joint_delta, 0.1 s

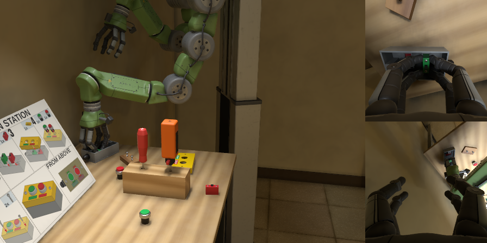R joints -31 -38 96 82 118 147 31, 427 2 354, 42 21 -88, -49 87 -3, 84, tips 18 -50 147, 18 50 147, -18 50 147, -18 -50 147. L joints 2 9 6 90 49 -133 -89, 490 216 32, 0 0 -100, 72 69 0, 8, tips 18 12 146, 18 -12 146, -18 -12 146, -18 12 146. Torso joints 821. Base. Camera 452 1602 579, -19 -93 -31, -98 20 0

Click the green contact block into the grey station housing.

R501501500499500500500500t500500500i500501500m500501500r500499500 L500501498498497504497492t500480490i500528485m500527486r500473486 B500500500
